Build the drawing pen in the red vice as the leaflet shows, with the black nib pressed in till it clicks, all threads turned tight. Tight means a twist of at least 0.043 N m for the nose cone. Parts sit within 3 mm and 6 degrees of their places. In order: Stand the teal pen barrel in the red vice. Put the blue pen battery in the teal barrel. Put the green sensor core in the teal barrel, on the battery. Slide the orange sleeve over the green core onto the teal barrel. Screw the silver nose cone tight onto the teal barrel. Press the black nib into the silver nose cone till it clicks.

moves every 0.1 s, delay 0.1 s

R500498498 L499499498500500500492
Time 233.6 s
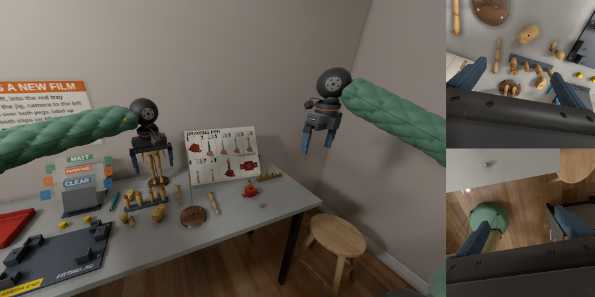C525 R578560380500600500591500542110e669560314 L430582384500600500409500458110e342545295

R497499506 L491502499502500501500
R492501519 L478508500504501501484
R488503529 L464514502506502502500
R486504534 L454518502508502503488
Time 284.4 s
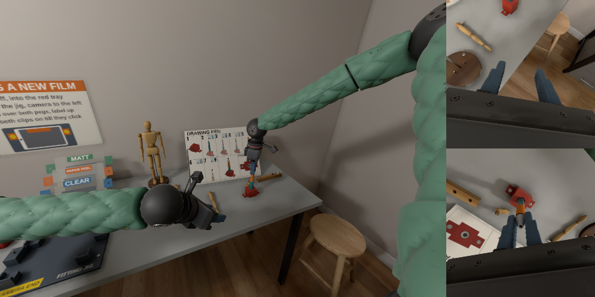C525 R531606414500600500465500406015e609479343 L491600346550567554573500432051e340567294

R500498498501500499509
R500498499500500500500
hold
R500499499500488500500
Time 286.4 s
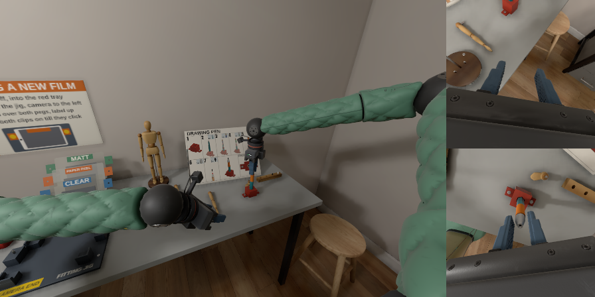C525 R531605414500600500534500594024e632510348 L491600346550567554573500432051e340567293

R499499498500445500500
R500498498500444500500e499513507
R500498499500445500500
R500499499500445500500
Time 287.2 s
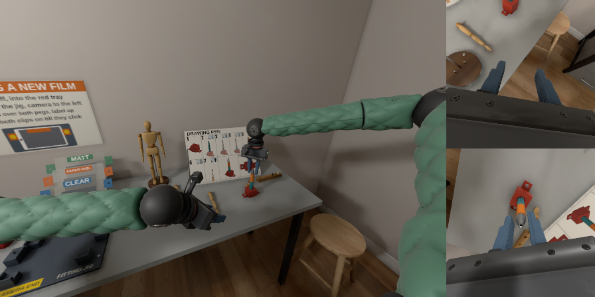C525 R531606414500600500402500517024e635518349 L491600346550567554573500432051e340567293

R500498499500478500500
hold
hold
R499498499501500500476
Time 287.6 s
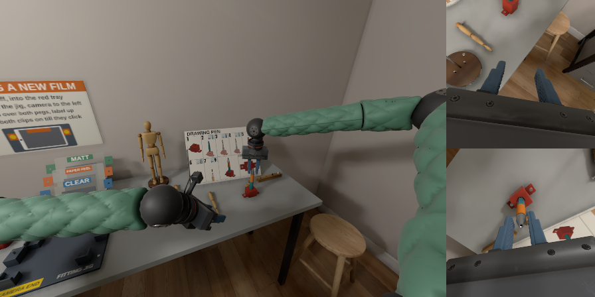C525 R531606414500600500400500507024e635519349 L491600346550567554573500432051e340567293

hold
hold
R500498498
hold
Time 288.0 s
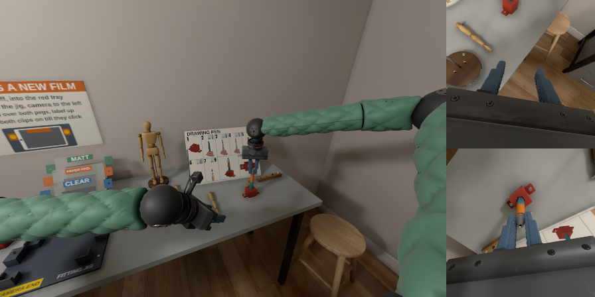C525 R531606414500600500400500506015e635519349 L491600346550567554573500432051e340567293

hold
R500498499500513500500
R500498499499535500500e493497505
R499498498499550500500
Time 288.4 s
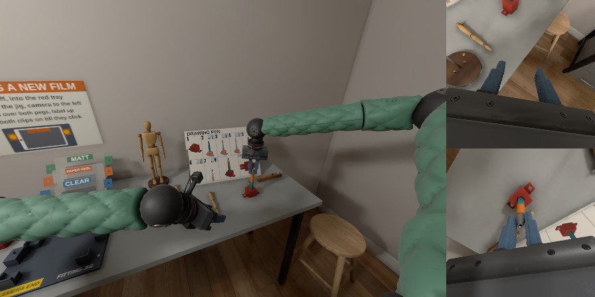C525 R531606414500600500408500540015e635518349 L491600346550567554573500432051e340567293

R499498498500555500500
R500498498500555500500e491493504
R500498499500555500500
R500498499500556500500
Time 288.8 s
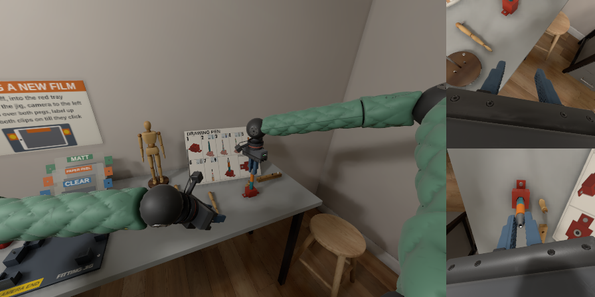C525 R531605414500600500467500595015e634514348 L491600346550567554573500432051e340567293

R499498499500556500500e491491504
R499498499500555500500
R500498499500556500500
R500498499500555500500
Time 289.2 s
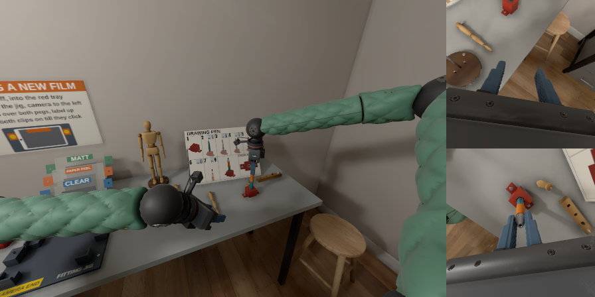C525 R531606414500600500548500588015e632510348 L491600346550567554573500432051e340567293

R499498498501556500500e490490503
R500498498501557500500
R500498499500556500500
R500498499500556500500
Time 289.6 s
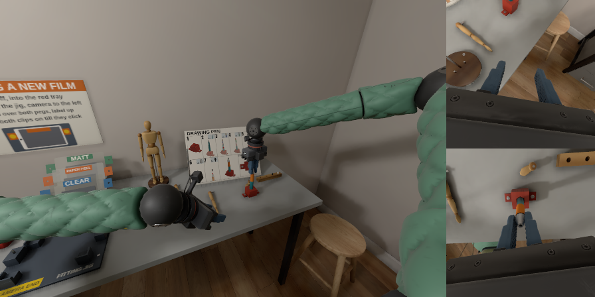C525 R531605414500600499597500523015e629504347 L491600346550567554573500432051e340566294

R500498499501556500500
R500498499501556500500
R500498499500556500500
R500498499500555500500
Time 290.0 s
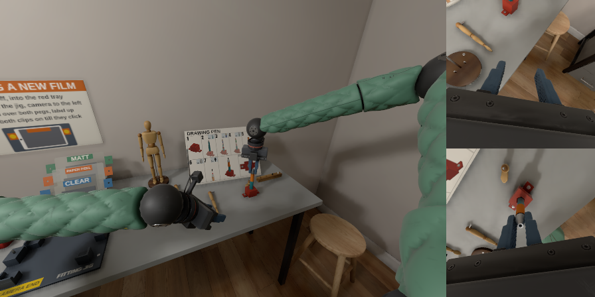C525 R531605414499600500582500443015e625497346 L491600346550567554573500432051e340566294

R500498499500556499500
R500498499500555499500
R499498499501556500500
R500498498501555500500
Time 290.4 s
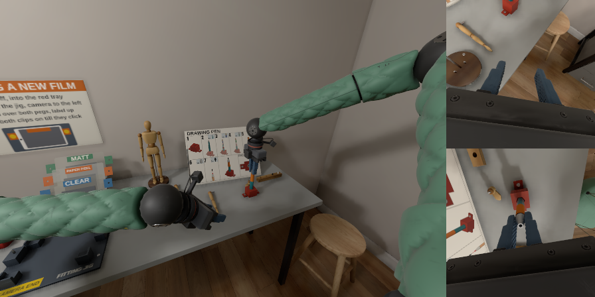C525 R531606414500600500513500401015e617487345 L491600346550567554573500432051e340566294

R500498498500557500500
R500498499500543500500
R500498499500521499500
hold
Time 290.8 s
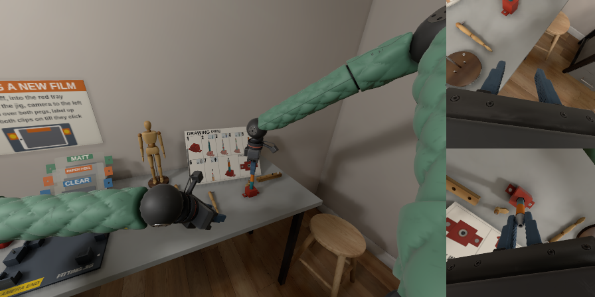C525 R531606414500600500464500407015e610479343 L491600346551567554573500432051e340566294

hold
R500498499500500500510
R500498499501500500509
hold
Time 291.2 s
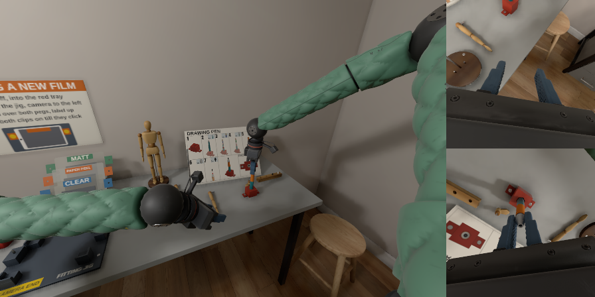C525 R531606414499600500464500407024e610479343 L491600346550567554573500432051e340566294

R499498498
R499498498500496499500
R499498499500479499500
R500498499500460500500
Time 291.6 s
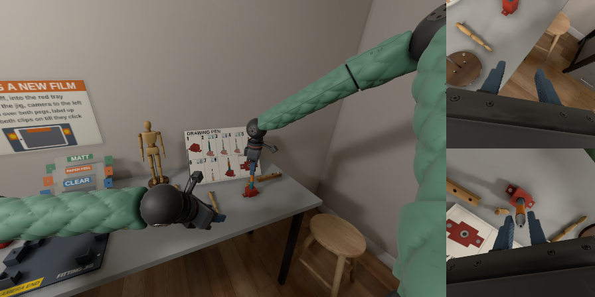C525 R531605414500600500484500401024e611480344 L491600346551567554573500432051e340566294

R501499499500450500500
R501499498500448500500
R499498498500448500500
R499498499500450500500
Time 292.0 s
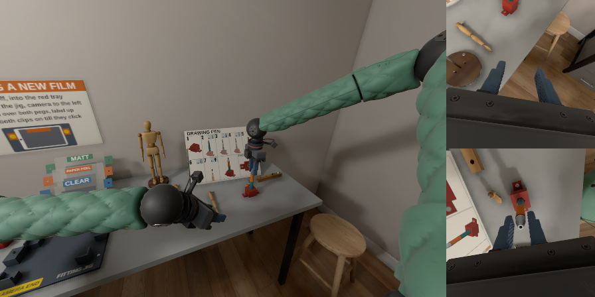C525 R531605414500600500558500419024e621491345 L491600346550567554573500432051e340566294

R499498499500449500500
R499498498500450500500
R500498498500450500500
R500499498500449500500
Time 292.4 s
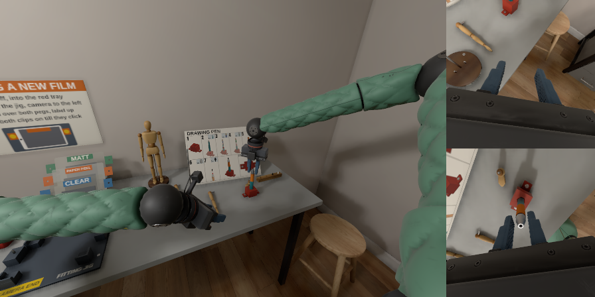C525 R531605414500600500598500481024e626500346 L491600346550567554573500432051e340566294

R500498499500450500500
R499498499500450500500
R499498499500449500500
R500498499501449500500
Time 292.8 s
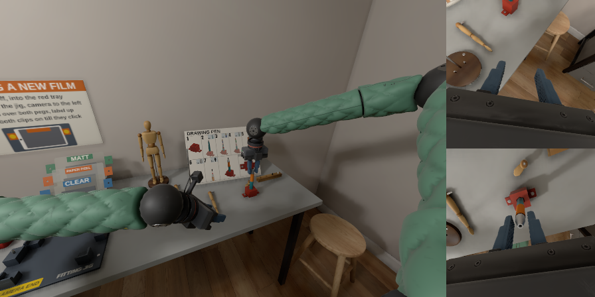C525 R531605414500600500589500546024e630506347 L491600346550567554573500432051e340566293

R500498498501448500500
R500498498500449500500
R500498499500449499500
R500498499500448499500
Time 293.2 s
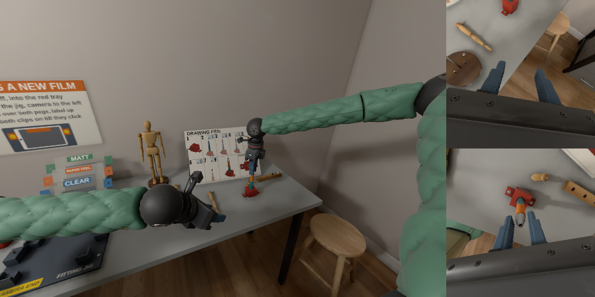C525 R531605414500600500523500597024e632510348 L491600346550567554573500432051e340566294

R499498498500449500500e500513507
R500498498500450500500
R500499499500450500500
R499498499500449500500
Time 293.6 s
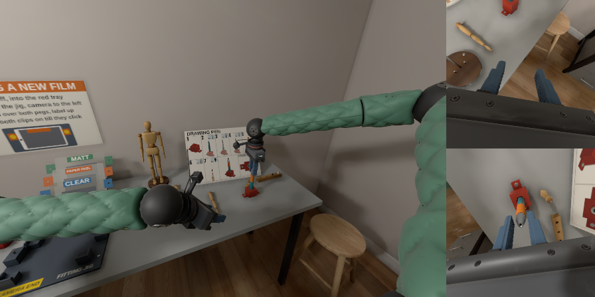C525 R531606414500600500458500591024e634515348 L491600346550567554573500432051e340567293

R499497499500449500500
R500498498500453500500e499510505
R500498498501471500500
R500499499501489500500
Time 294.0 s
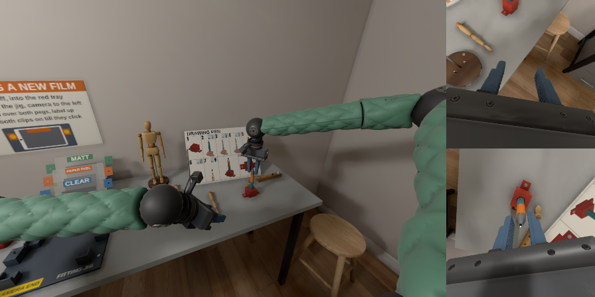C525 R531605414500600500412500548024e635518349 L491600346550567554573500432051e340567293

R499498499500498500500
R499498499500500500476
hold
hold
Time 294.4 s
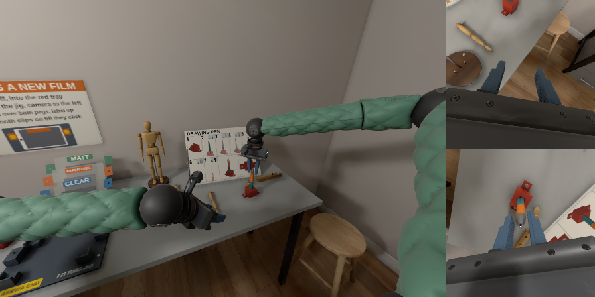C525 R531605414500600500411500546016e635518349 L491600346551567554573500432051e340567293

hold
R500498498500504500500
R500498498500524500500
R500498499500544500500
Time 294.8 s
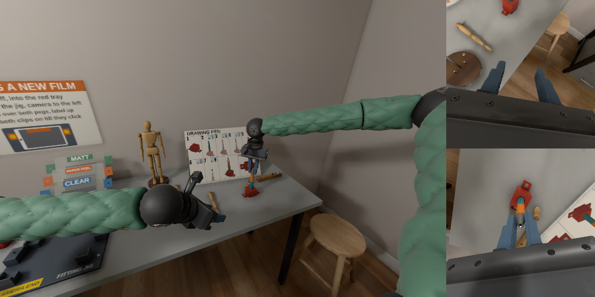C525 R531605414500600500419500558015e635517348 L491600346550567554573500432051e340567293

R500498499500554500500
R499498498500555500500e492493504
R500498498500555500500
R500498499500555500500
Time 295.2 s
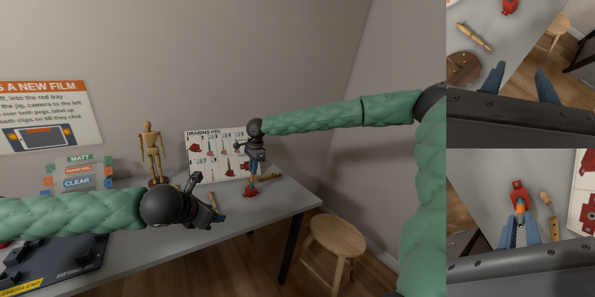C525 R531605414500600500498500600015e633514348 L491600346550567554573500432051e340567293

R499498499500555500500
R499498499500555500500e490491504
R500498499500555500500
R500498499501556500500
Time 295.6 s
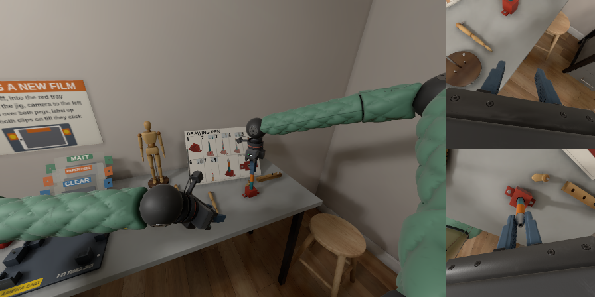C525 R531605414500600499572500569015e631509348 L491600346550567554573500432051e340567293

R500498499501555500500
R500498499501556500500
R500498499500556500500e488488504
R500498499500555500500
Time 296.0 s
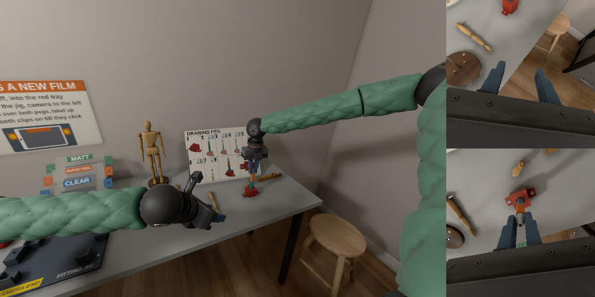C525 R531606414500600499600500493015e628503347 L491600346551567554573500432051e340567294

R500499499501555500500
R500498498501556499500
R500498498500556500500
R499499499500555500500
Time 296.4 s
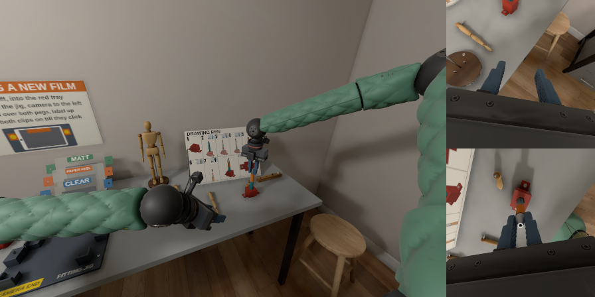C525 R531606414500600500561500421015e623495346 L491600346551567554573500432051e340567294

R500498499500555500500
R500498499500555500500
R500498499500555500500
R500498499500552499500
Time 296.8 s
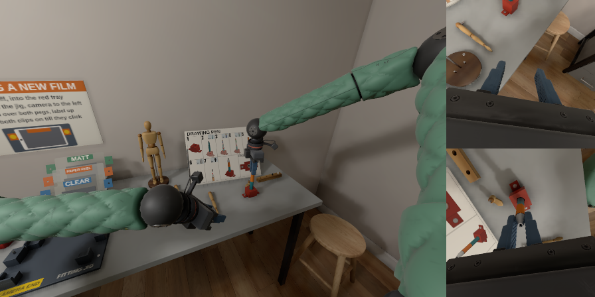C525 R531606414499600500492499400015e615485344 L491600346550567554573500432051e340567294

R500498498501532499500
R500499498501513500500
hold
hold
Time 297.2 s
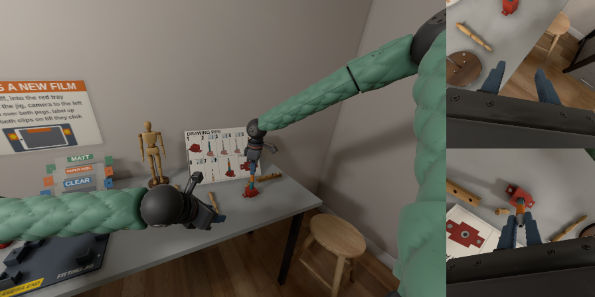C525 R531606414500600500464500407015e612481344 L491600346550567554573500432051e340567294

hold
R500499499500500499515
hold
hold
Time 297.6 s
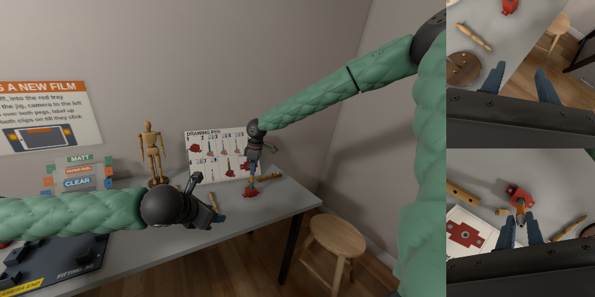C525 R531606414500600500464500407030e611481344 L491600346551567554573500432051e340567294

hold
R499495498
R499483498
R500471500
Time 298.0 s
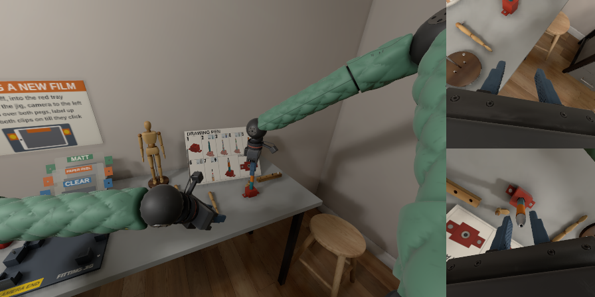C525 R531602414500600500464500407030e612480342 L491600346550567554573500432051e340567293

R506473505
R513482512500499500497
R522491521500497500500
R529497528500496500500
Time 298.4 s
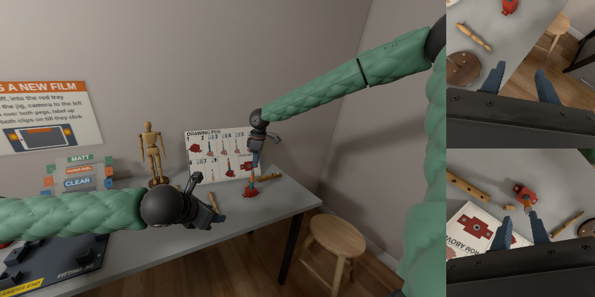C525 R538595421500600500467500406027e617481340 L491600347550567554573500432051e340567294

R532508529500496500500
R530517527500496500500
R528525526501496500500
R526529525501496499497
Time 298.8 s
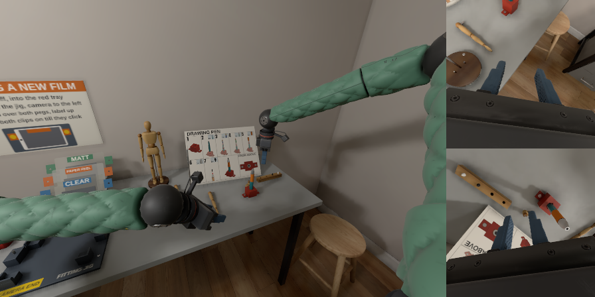C525 R549603432499600500472500404027e621490343 L491600346550567554573500432051e340567293

R526531524500496499500
R525531523500496500500
R525530523501497500500
R524529522501497500500
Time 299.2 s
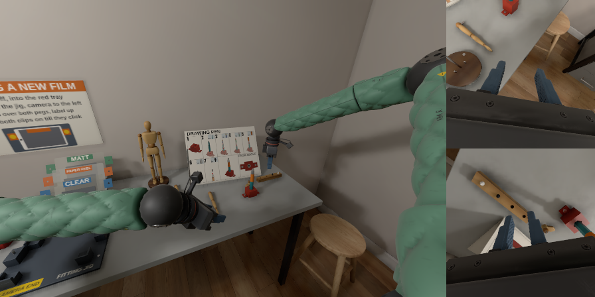C525 R562619444500600500478500402024e622500350 L491600346550567554573500432051e340567293

R519523518501497500500
R515517513501498500497
R508508507
hold
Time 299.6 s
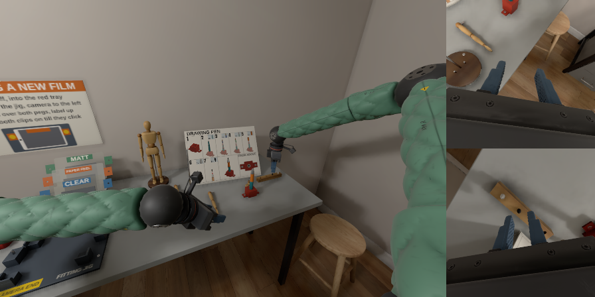C525 R567626449500600500481500402021e623507353 L490600346550567554573500432051e339567293

hold
hold
hold
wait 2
R500497499500499500500
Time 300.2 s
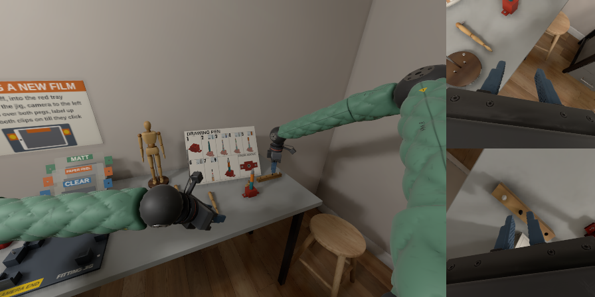C525 R567626450500600500480500402021e623507353 L491600346550567554573500432051e340567293

hold
R499497499
hold
hold
hold
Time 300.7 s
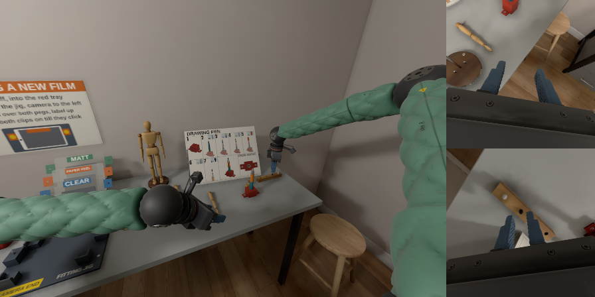C525 R567626450500600500481500402021e623507353 L491600346550567554573500432051e340567293

R500506498
R500513497
R500513497
R500510498
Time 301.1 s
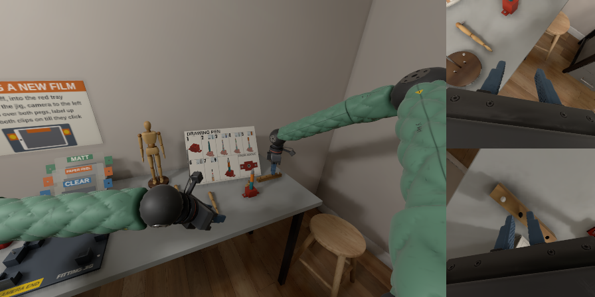C525 R567631449500600500481500402021e622509354 L491600346550567554573500432051e340567293

R500504499
hold
hold
R500498498500500500479
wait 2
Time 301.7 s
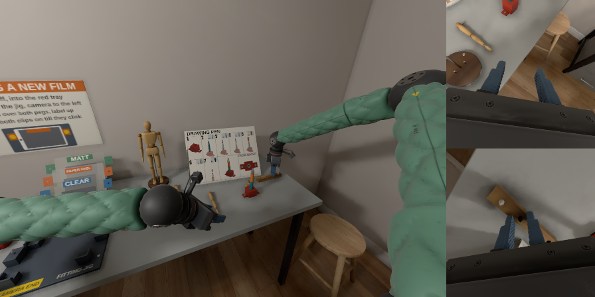C525 R567632449500600500481500402021e622509355 L491600346550567554573500432051e340567293

hold
hold
hold
R499492499
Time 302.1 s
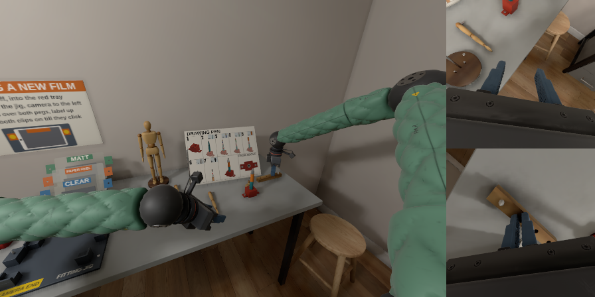C525 R567632449500600500481500402006e622509355 L491600346550567554573500432051e340567293

R499482498
R493472493500499500500
R484466483500496500500
R476464475500493499500
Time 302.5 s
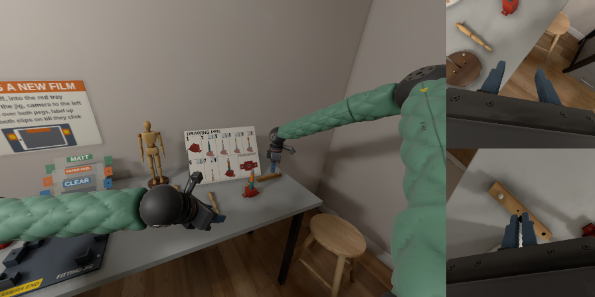C525 R564623446499600500484500401007e623505351 L491600346551567554573500432051e339567293

R472464471500492499500
R471464470500491500500
R470464470500491500500e494482493
R471466470499491500500e492482494
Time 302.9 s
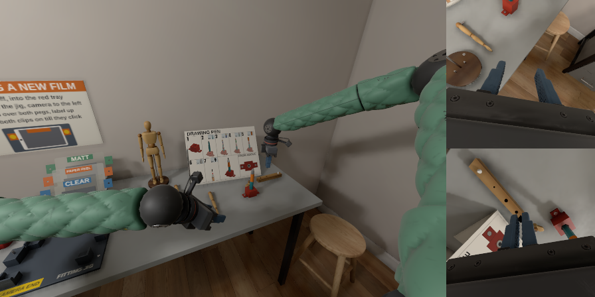C525 R550606433500600501499501400007e624495345 L491600346551567554573500432051e340567293

R470467469499491500500
R467471467500491500500
R465477465500492500500
R469486468499493500500
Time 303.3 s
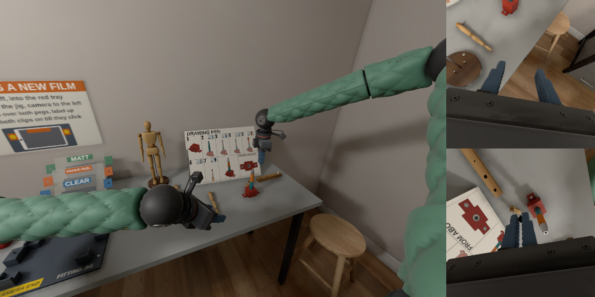C525 R536595419501600501511501401007e622487341 L491600346551567554573500432051e340567294

R475494475499494500500
R484498484
R493499492500499501500
hold
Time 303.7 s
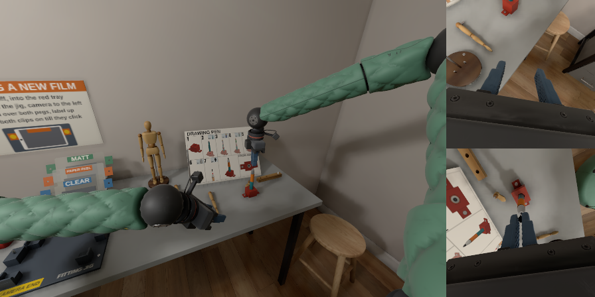C525 R531595414500600500516500401007e620485341 L491600346550567554573500432051e340567294

hold
hold
R500501499
R500504499
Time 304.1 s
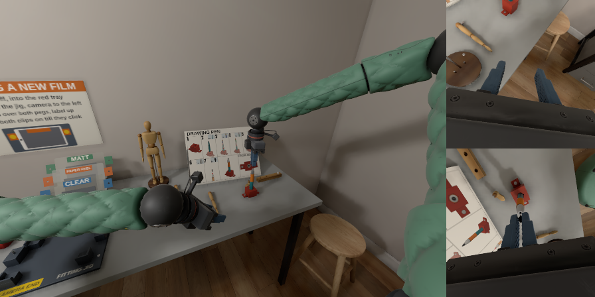C525 R531596414500600500516500401007e620485341 L491600346550567554573500432051e340567294

R500506499
R500506499
R500506499
R499506499
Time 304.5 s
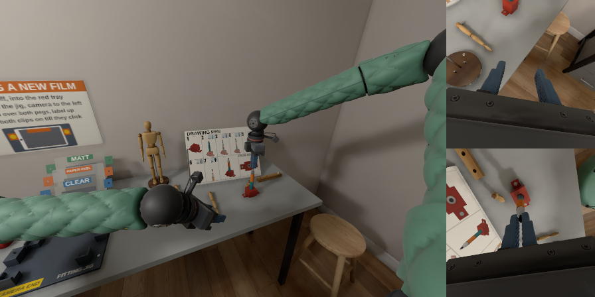C525 R531599414500600500516500401007e620486342 L491600346550567554573500432051e340567294

R499505498
R500504498
R500505498
R500504499
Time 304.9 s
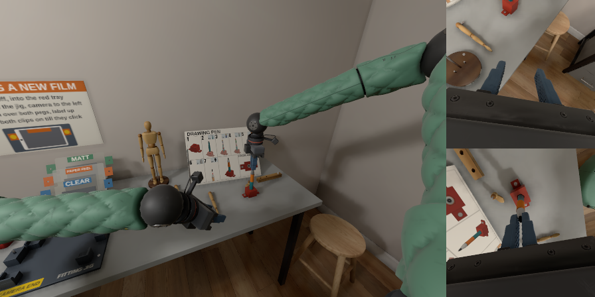C525 R531600414500600500516500401007e619487343 L491600347550567554573500432051e340567294

R501498499
R501493499
R500492498
hold
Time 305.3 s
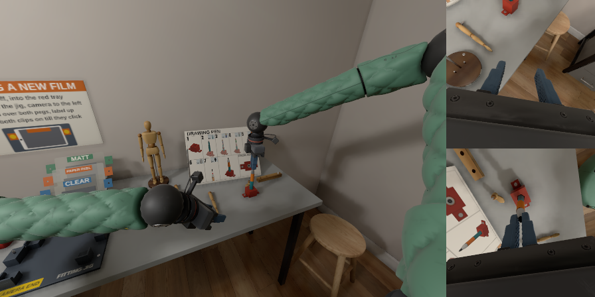C525 R531598414500600500516500401007e620486342 L491600346550567554573500432051e340567293

hold
hold
hold
R500502499
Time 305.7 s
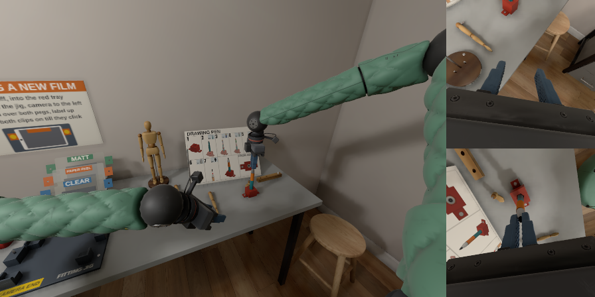C525 R531598414500600500516500401007e620486342 L491600346550567554573500432051e340567294

R500505499500500500515
hold
hold
hold
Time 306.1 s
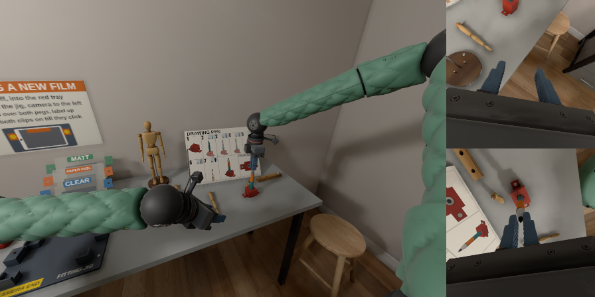C525 R531600414500600500516500401022e619486343 L491600346550567554573500432051e340567294

R499497499
R499488499
R500477498500500500513
R503472496
